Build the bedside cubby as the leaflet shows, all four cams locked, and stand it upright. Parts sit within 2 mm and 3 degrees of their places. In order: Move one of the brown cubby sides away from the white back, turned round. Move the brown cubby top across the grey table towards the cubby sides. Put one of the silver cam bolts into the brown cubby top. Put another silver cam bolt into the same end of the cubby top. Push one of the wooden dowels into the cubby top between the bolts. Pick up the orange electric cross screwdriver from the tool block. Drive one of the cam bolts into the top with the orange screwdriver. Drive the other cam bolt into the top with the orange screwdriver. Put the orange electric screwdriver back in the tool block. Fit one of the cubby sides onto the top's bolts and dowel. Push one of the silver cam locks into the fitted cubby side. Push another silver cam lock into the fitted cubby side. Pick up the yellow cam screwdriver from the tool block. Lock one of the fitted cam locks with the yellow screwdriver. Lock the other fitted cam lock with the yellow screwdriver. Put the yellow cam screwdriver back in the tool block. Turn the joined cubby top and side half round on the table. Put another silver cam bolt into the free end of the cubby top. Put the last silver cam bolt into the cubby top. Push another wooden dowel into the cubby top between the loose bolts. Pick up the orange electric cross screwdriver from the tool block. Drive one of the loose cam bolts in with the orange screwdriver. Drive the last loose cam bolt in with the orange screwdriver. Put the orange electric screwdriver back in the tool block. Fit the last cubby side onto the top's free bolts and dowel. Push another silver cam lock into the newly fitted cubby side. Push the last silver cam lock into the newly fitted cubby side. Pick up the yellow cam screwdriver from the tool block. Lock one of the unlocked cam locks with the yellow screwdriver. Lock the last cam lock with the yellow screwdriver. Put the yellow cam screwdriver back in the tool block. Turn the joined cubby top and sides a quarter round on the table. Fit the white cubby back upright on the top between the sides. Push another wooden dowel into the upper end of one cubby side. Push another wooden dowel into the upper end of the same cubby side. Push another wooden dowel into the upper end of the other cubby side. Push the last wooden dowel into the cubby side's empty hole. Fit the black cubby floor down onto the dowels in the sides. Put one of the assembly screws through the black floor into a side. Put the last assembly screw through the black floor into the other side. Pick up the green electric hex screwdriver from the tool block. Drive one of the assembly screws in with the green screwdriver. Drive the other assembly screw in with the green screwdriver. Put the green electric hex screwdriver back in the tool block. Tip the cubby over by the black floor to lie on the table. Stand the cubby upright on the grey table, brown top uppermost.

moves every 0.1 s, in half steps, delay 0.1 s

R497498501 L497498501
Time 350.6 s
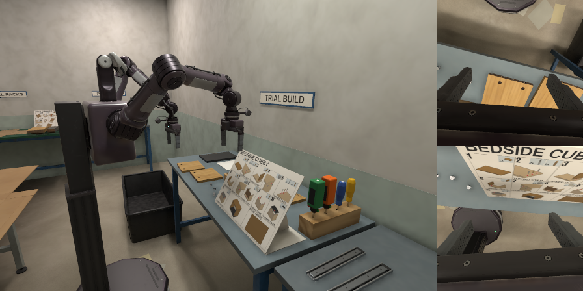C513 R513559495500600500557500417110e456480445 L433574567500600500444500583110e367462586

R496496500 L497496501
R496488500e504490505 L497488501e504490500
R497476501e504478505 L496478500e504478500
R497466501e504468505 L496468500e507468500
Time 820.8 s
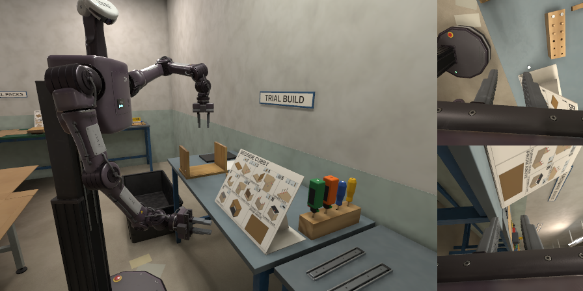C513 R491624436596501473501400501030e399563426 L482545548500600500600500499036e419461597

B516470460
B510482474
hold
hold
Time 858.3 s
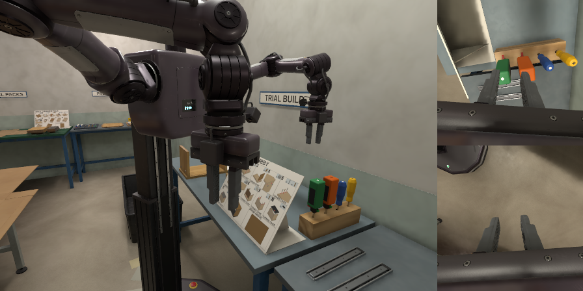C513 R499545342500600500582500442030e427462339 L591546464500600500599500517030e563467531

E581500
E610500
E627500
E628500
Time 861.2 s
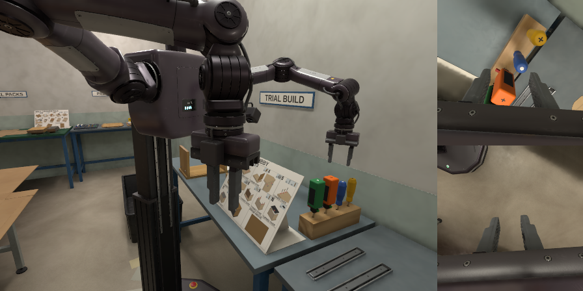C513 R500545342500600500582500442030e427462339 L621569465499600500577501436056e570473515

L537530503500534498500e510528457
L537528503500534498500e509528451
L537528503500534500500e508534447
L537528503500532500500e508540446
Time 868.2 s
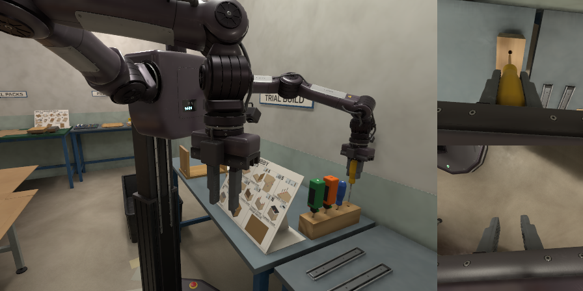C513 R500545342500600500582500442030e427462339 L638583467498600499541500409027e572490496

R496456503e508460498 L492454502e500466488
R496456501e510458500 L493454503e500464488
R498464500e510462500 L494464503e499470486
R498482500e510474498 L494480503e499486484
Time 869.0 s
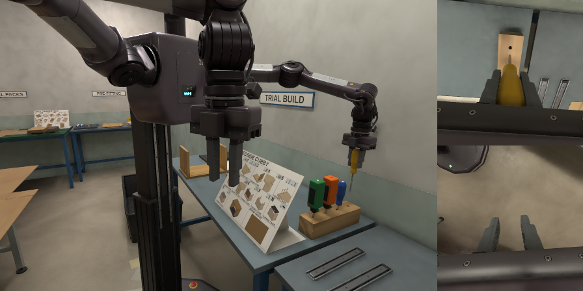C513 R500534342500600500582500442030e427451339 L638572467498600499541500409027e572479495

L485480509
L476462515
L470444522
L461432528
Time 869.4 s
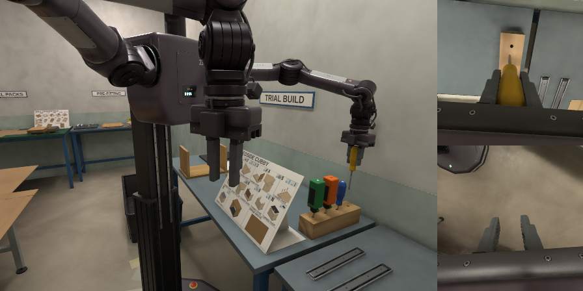C513 R500534342500600500582500442030e427451339 L635567468498600499541500409027e572473505

L459424528
L458424526
L460424526e484454542
L462428526e482456536
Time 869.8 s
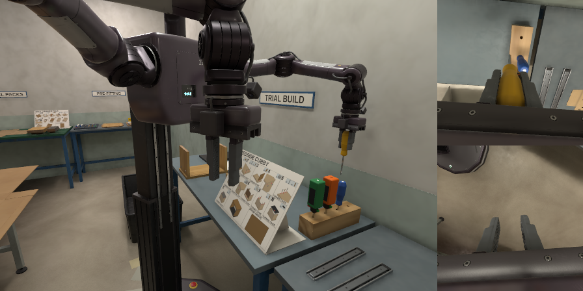C513 R500534342500600500582500442030e427451339 L628552474499600499541499409027e570467517

L467442521e485466525
L474460515e490476512
L485476509e496484501
hold
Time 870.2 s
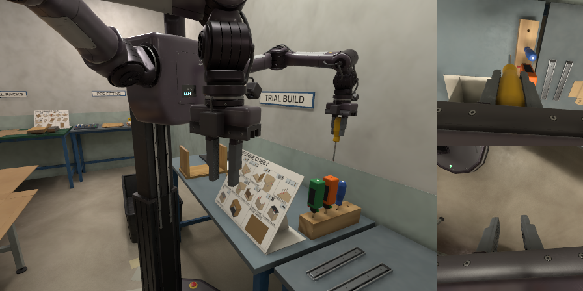C513 R499534342500600500582500442030e427451339 L621540478498600499541500409027e566459525

hold
hold
hold
hold
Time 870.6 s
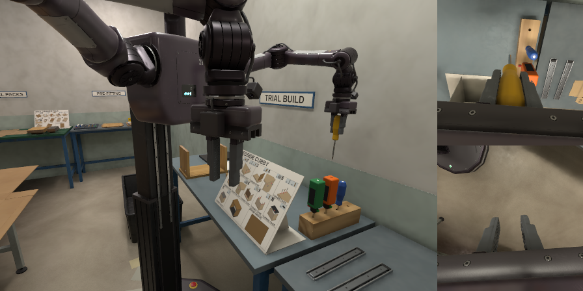C513 R500534342500600500582500442030e427451339 L621539479498600499541500409027e566458526

L496496501
L498496498
hold
hold
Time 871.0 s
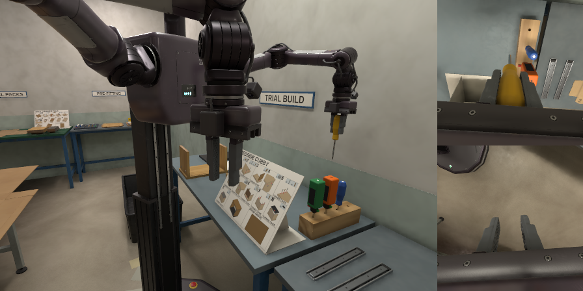C513 R500534342500600500582500442030e427451339 L621539478498600499541500409027e566458526

hold
hold
B499500502
B497501509
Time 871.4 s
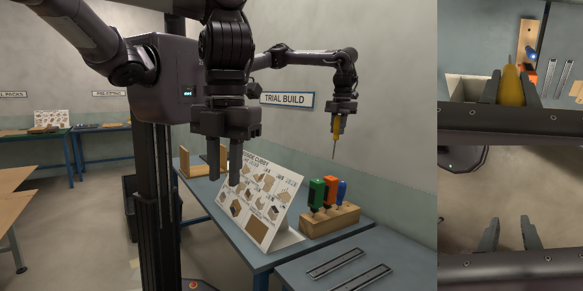C513 R500534342500600500582500442030e427451339 L621539478498600499541500409027e566458525

B494503519
B491504530
B488505539
B486506548
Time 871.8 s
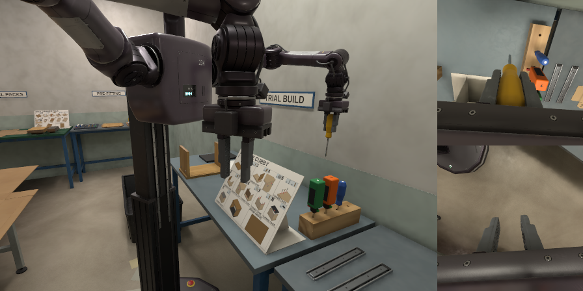C513 R506534348500600500585500448030e432451340 L618539492498600499547500412027e561458534

B483507556
B481508562
B479508567
B478508573
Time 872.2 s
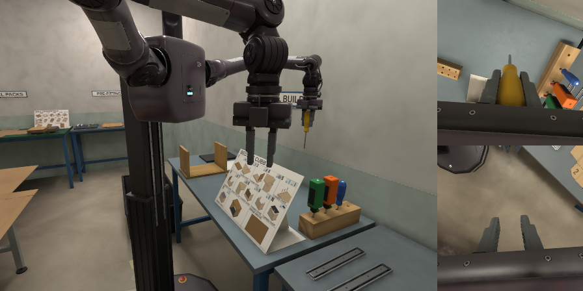C513 R522534367500600500593500464030e449451345 L606539529498600498562500422027e543458558

B477508576
B476509578
R496498499 B476510579
B476509578
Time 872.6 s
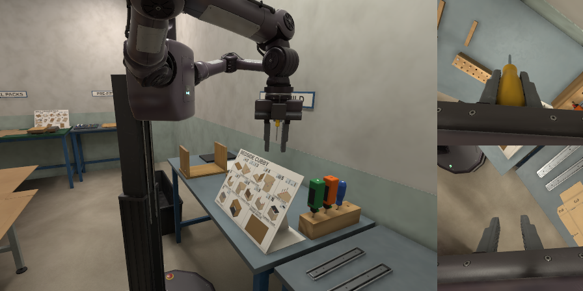C513 R536534396500600500599500487030e470451357 L580539573499600498579500439027e513458586

B477509575
B478508572
B480508568
B481507562
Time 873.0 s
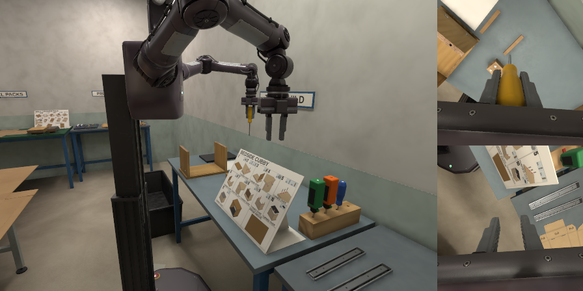C513 R543533430500600499599500513030e492451378 L541539612499600498592500461027e468458609

B483507554
B486506547
B489505539
B491503529
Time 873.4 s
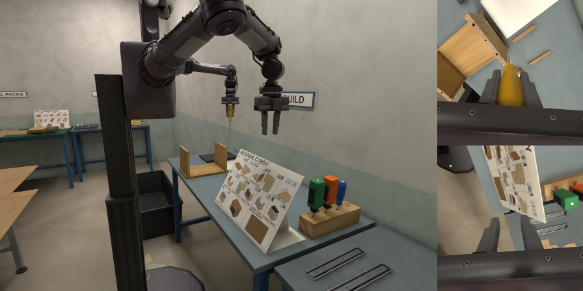C513 R544533448500600499597500526030e499451388 L516539628500600498596500474027e448458615

B494502519
B498501509
B500502506
L500498497 B499504511
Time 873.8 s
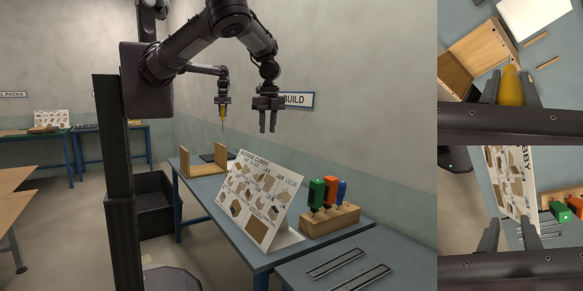C513 R543533454500600499595500531030e503451394 L507539633500600498598500479027e437458617

B498507521
B497510532
B496514542
B495517551
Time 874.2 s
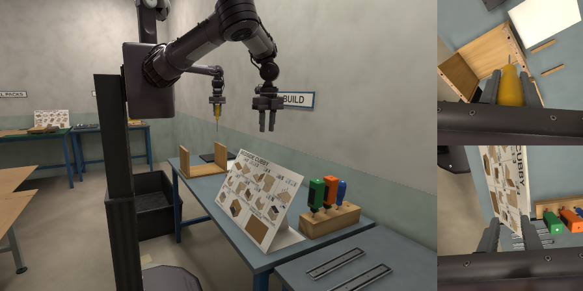C513 R544534466500600500593500538030e507451401 L495539642499600498599500486027e427458620

B495519558
B494521565
B493523570
B493524574
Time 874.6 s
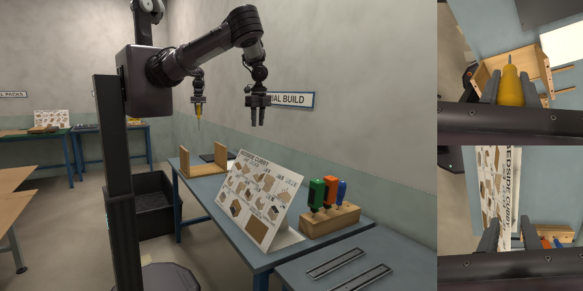C513 R540534499500600500584500555030e515451426 L459539662500600498600500505027e399458627

B493524577
B492525578
B492525578
B493525576
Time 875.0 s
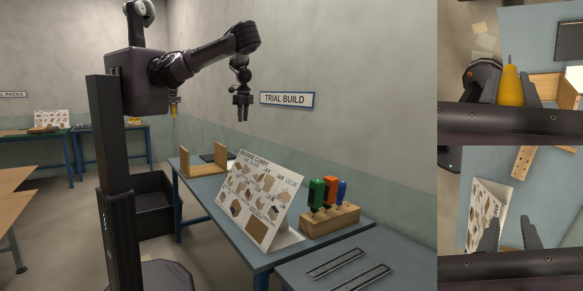C513 R527534537500600499568500573030e520451460 L409539677501600498596500528027e360458628

B493524573
B493522569
B494520564
B495518557
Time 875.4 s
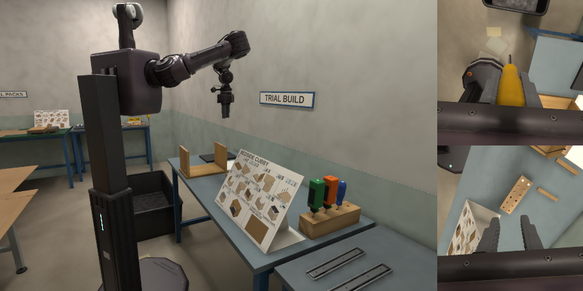C513 R504533573500600499549500587030e516451500 L356539679502600498586500551027e315458618

B496516548
B496513540
B497510531
B498506521
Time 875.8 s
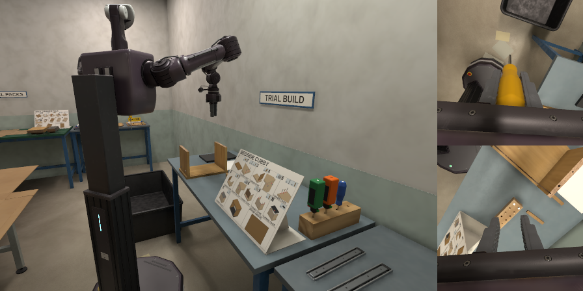C513 R490533587500600500538500593030e511451515 L330539675502600498580500561027e299458611

B500503510
hold
hold
hold
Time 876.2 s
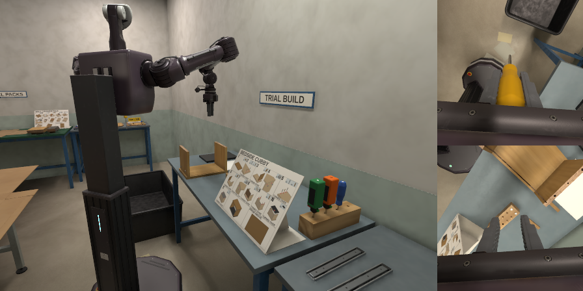C513 R487534590500600500535500594030e509451521 L325539674502600498578500563027e294458608

hold
hold
R496500496 L498500496
R500510498e498512508 L500510496e510512507
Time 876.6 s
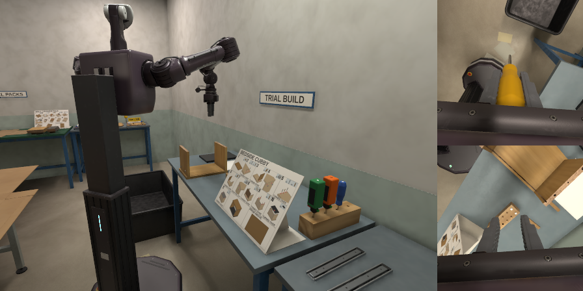C513 R488534590500600500535500594030e509451521 L325539674502600498578500563027e294458608

R502528498e497528508 L502526498e510528507
R502542496e497538508 L502538498e508540506
R502544498e500540506 L502542498e508542506
R500538498e500538506 L500536496e506540504
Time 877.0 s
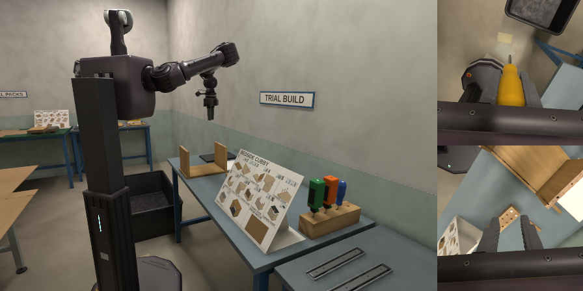C513 R488541590500600500535500594030e509456521 L325546674501600498578500563027e294463608

R498524496e498530506 L498524496e508532504
hold
hold
hold
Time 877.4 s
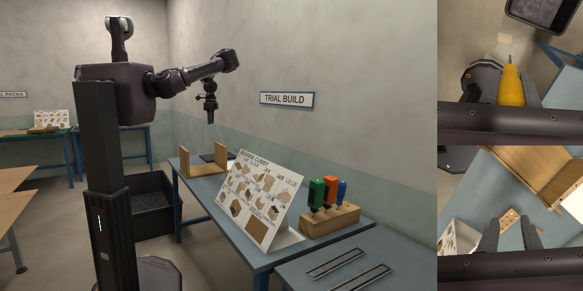C513 R487545590500600500535500594030e509463521 L325551674502600498578500563027e294470608

hold
hold
R492520501500494504506 L513510483498496494500
R482542503499488510500 L526524464497490486500
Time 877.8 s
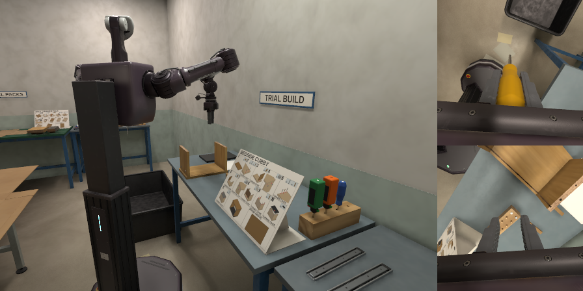C513 R487546590500600500535500594030e509462521 L326551674502600498578499563027e294470608

R472564506501480516500 L539536446495486478500
R463578510501476520500 L552544435494482472500
R459586509501474522500 L558550432492480469500
R459588509501472522500 L558550432492480469500
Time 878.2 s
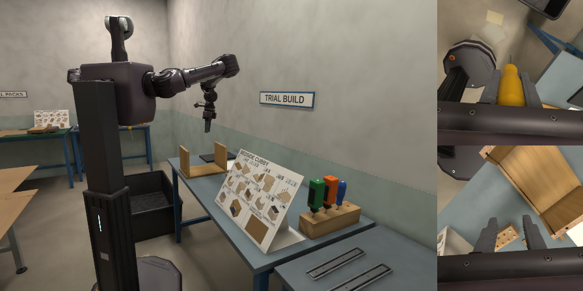C513 R480561593487599498519504598036e510468525 L335560662520598495569490572027e285476603

R461588512501472520500e497550546 L559550430492480467500
R461586512501474520500e491548552 L558548432494480468500
R461586510501474522500e489552549 L556548431494480470500
R461586510501472522500e485558553 L556548431492482469500
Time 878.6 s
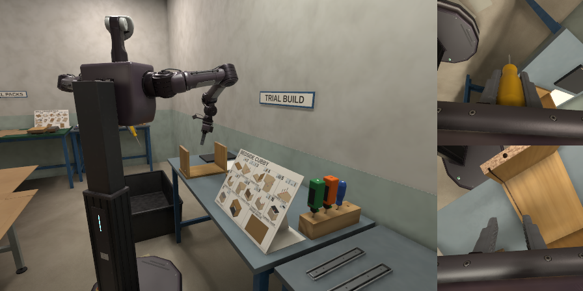C513 R472581596472596493497506600036e509477534 L348571647543590495553479582027e276485594

R461586508501472522500e479562555 L558548432492482467500
R461586510501474522500e470558560 L558548432494480468500
R461586510501474522500e460556564 L556546433494478468500
R461582508501474520500 L554546433492480469500
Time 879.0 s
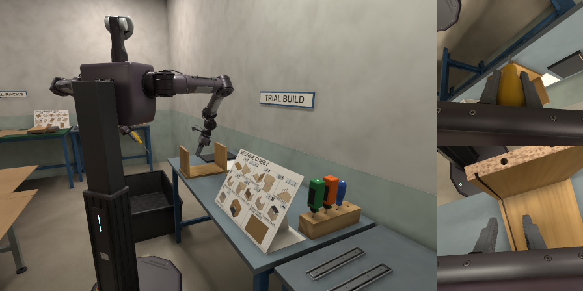C513 R463600598458590485475504597036e505490546 L361582633563578498535474590027e270490587

R466578506501478518500 L554548433492480469500
R470572502501482514500 L554548433494480470500e513530515
R474562494501490508500 L554546433494480470500e519542521
R479550491 L554546431494480468500e526554528
